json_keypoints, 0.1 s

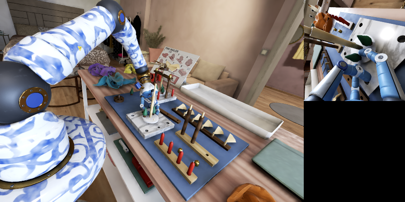R 488 102 60, -11 -81 -58, -2 59 -81, 38, tips 0 28 103, 22 8 147, -23 18 145. Base. Camera 129 -324 408, 54 70 -47, 82 -55 14
{"arm": {"points": [501.7, 199.0, 130.2, 488.6, 85.3, 84.0, 487.4, 119.5, 36.8], "thumb": [0.0, 28.5, 102.7], "index": [22.4, 7.8, 147.4], "middle": [-23.0, 18.1, 145.1]}, "base": [0.0, 0.0, 0.000]}

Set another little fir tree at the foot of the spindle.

{"arm": {"points": [501.5, 198.2, 129.1, 488.6, 82.3, 85.7, 487.4, 120.8, 32.7], "thumb": [0.0, 28.7, 101.8], "index": [26.4, 19.8, 150.4], "middle": [-25.6, 19.4, 144.5]}}
